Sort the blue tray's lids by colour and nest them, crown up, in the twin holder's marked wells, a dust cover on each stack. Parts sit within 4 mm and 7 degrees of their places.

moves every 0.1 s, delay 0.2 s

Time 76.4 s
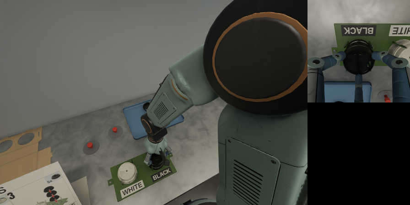C545 R502653322501600500400501509065t500459646i535520646m466520646e527515288

R500510500t500504499i494497499m505497499
R500505500t500501500i499500500m500500501
R500503500t500498500i502501500m498501500
Rt500496500i503502500m496502500
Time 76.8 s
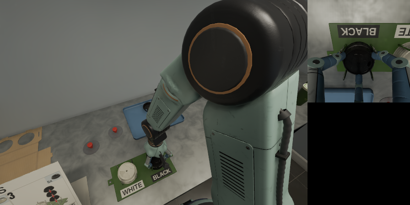C545 R502659322500600500400500509065t500459646i536520646m466520646e524518292

Rt500494500i506503500m493504500
Rt500494500i506504500m492504500
Rt500497500i504503500
R500488499i501501500m498501500
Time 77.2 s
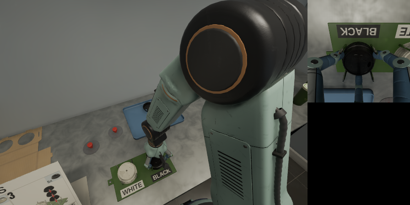C545 R502659322500600500400500509076t500453646i540523646m461523646e524518293

R500469500m501500500
R501460505500501500500t500503500i497498500m504498500
R500463513500502500500t500506500i492495500m508495500
R499477526499504500500t500501500i499499500m501499500
